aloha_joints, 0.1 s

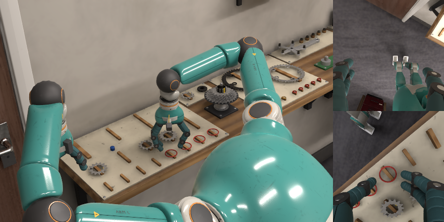R joints 108 90 -71 130 102 -85 34, 404 -247 890, 1 1 -100, 85 52 2, 46, tips 0 -32 146, 12 31 146, -12 31 147. L joints 159 88 -94 110 -53 105 -33, 399 252 1105, 0 0 -100, 0 -100 0, 126, tips 0 75 145, 12 -74 147, -12 -74 147. Torso joints 372. Base. Camera -331 964 1913, 44 -72 -53, -87 -50 -5
[2.770, 1.536, -1.649, 1.923, -0.932, 1.832, -0.578, 1.00, 0.000, 0.075, 0.145, 0.012, -0.074, 0.147, -0.012, -0.074, 0.147, 1.886, 1.573, -1.233, 2.268, 1.774, -1.489, 0.587, 0.36, 0.000, -0.032, 0.146, 0.012, 0.031, 0.146, -0.012, 0.031, 0.147, 0.372, 0.000, 0.000, 0.000]

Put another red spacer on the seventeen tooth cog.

[2.769, 1.536, -1.649, 1.923, -0.932, 1.832, -0.578, 1.00, 0.000, 0.075, 0.145, 0.012, -0.074, 0.147, -0.012, -0.074, 0.147, 1.857, 1.568, -1.245, 2.274, 1.741, -1.464, 0.591, 0.37, 0.000, -0.032, 0.146, 0.012, 0.031, 0.147, -0.012, 0.031, 0.147, 0.372, 0.000, 0.000, 0.000]
